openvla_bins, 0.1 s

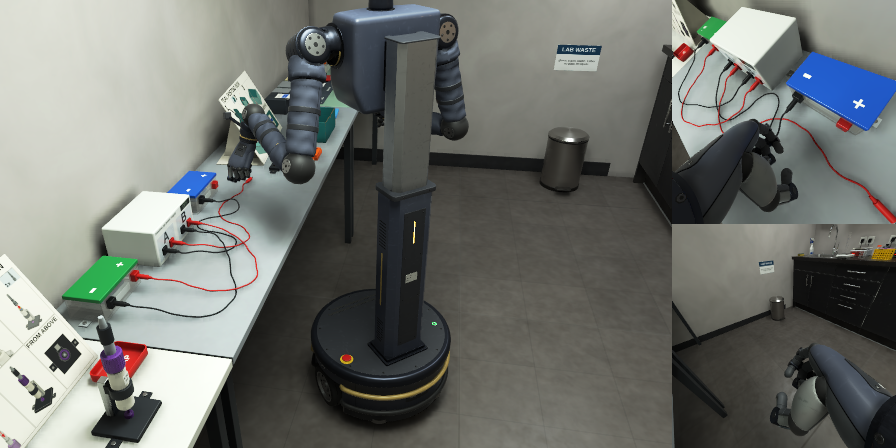R 206 -402 2257, -21 40 89, 93 -21 31, 13, tips 17 27 106, 17 67 107, 6 43 74, -10 40 66, -22 39 59. L -317 -160 1866, 6 61 79, 52 -70 50, 13, tips 17 -27 106, 17 -67 107, 6 -43 74, -10 -40 66, -22 -39 60. Base. Camera 885, -2 -87 -50

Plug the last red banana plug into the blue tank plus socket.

128 128 128 128 128 128 34 128 128 128 128 128 128 128 128 128 128 128 128 128 128 128 138 120 136 128 141 144 35 128 128 128 128 128 128 128 128 128 128 128 128 128 128 128 128 128 128
